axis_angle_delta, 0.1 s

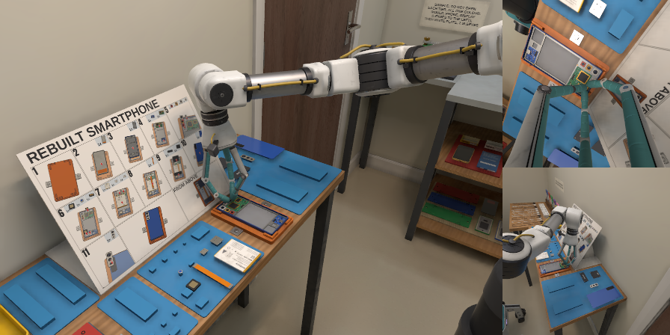R 598 -113 25, -17 -2 -99, 99 -3 -17, 5, tips 0 -5 197, 11 2 199, -9 1 199. Base. Camera 149 524 612, 44 -72 -54, -85 -53 1

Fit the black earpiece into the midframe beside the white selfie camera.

position: 0.0 0.0 -0.1; rotation: -0.98 -0.05 0.19 0.1; gripper: 0.0; thumb: 0.0 0.1 0.0; index: -1.1 -0.2 -0.3; middle: 1.1 -0.2 -0.4
base: 0.0 0.0 0.0
